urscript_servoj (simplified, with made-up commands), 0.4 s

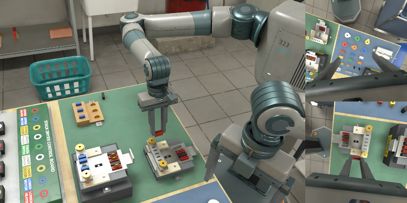R joints 73 57 -74 122 -95 90 0, 510 -269 95, 2 11 -99, 89 -45 -4, 31. L joints 105 20 -89 76 102 -99 57, 682 92 294, 0 0 -100, 0 100 0, 128. Torso joints 735. Base. Camera 1069 154 845, -58 -48 -66, -67 74 5
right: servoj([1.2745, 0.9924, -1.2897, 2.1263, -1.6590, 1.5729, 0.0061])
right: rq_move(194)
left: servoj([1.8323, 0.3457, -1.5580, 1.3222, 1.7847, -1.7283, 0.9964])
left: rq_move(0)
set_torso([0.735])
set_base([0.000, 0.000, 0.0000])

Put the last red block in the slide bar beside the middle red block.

right: servoj([1.2192, 0.8821, -1.3031, 2.2292, -1.7247, 1.5355, 0.1951])
right: rq_move(213)
left: servoj([1.8325, 0.3455, -1.5581, 1.3231, 1.7845, -1.7278, 0.9975])
set_base([0.000, 0.000, -0.0001])
